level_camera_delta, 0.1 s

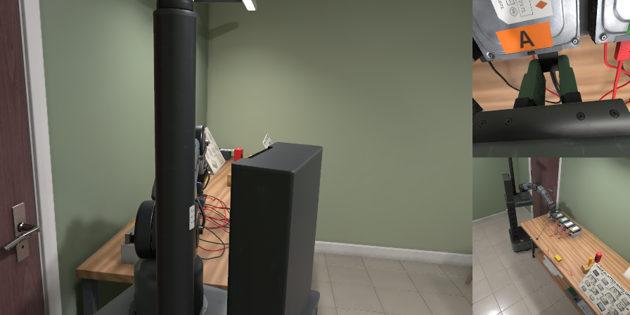R -160 498 1257, -16 99 2, 14 0 99, 20. Base. Camera 598, 1 20 98, 100 -3 0

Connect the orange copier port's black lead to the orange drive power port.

R494500500500500501480 B500500500
